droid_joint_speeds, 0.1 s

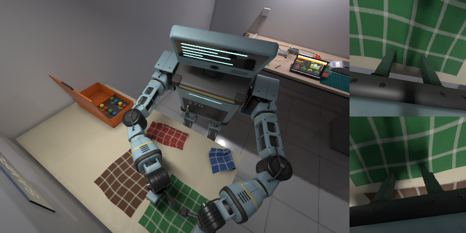R joints 102 9 -77 65 70 -92 -26, 592 -46 19, 0 -2 -100, 99 -17 0, 55. L joints 106 22 -84 63 -101 86 -59, 631 170 20, 0 0 -100, -98 18 0, 52. Torso joints 388. Base. Camera 786 70 831, -63 -23 -74, -39 92 6

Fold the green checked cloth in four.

[-0.03, -0.01, -0.01, -0.03, -0.02, 0.04, -0.01, 0.50, -0.04, -0.01, -0.01, -0.03, -0.02, -0.04, -0.01, 0.53, 0.000, 0.000, 0.000, 0.00]
